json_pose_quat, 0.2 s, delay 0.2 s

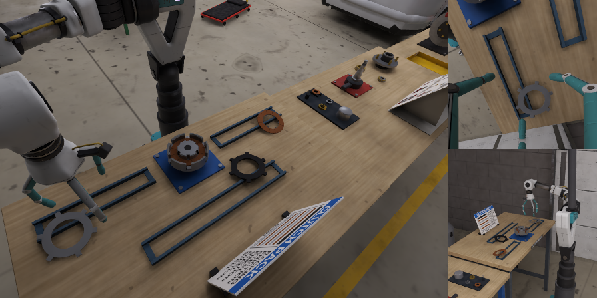R 513 -467 116, -13 0 -99, 65 -75 -9, 124, tips 0 -69 200, 59 34 200, -59 34 200. Base. Camera 894 -400 621, -49 43 -76, 59 80 8
{"arm": {"position": [0.513, -0.467, 0.116], "rotation": [0.024, -0.934, -0.352, 0.060], "gripper": 0.124, "thumb": [0.000, -0.069, 0.200], "index": [0.059, 0.034, 0.200], "middle": [-0.059, 0.034, 0.200]}, "base": [0.000, 0.000, 0.000]}

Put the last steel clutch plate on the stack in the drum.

{"arm": {"position": [0.523, -0.546, 0.058], "rotation": [0.026, -0.950, -0.302, 0.076]}}
